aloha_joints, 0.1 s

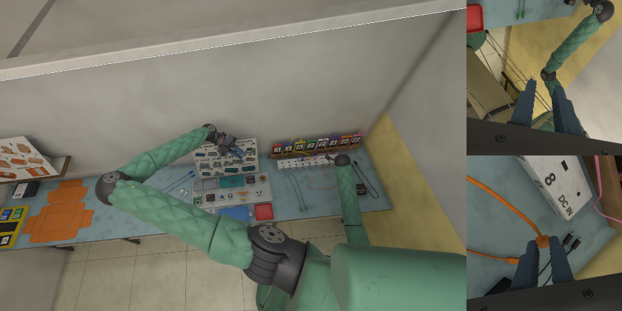R joints 19 -7 -23 81 -15 -81 -70, 825 16 101, 42 -13 -90, 91 9 41, 15. L joints 43 99 -67 112 151 -67 10, 497 534 443, -3 -85 -53, 42 -49 76, 22. Torso joints 933. Base. Camera -2 228 1422, 42 30 -85, 42 -90 -11
[0.743, 1.725, -1.165, 1.947, 2.635, -1.169, 0.176, 0.20, 0.335, -0.118, -0.400, 1.421, -0.268, -1.422, -1.217, 0.14, 0.933, 0.000, 0.000, 0.000]

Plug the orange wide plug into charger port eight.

[0.743, 1.725, -1.166, 1.946, 2.635, -1.169, 0.175, 0.20, 0.327, -0.126, -0.357, 1.445, -0.139, -1.356, -0.963, 0.00, 0.933, 0.000, 0.000, 0.000]
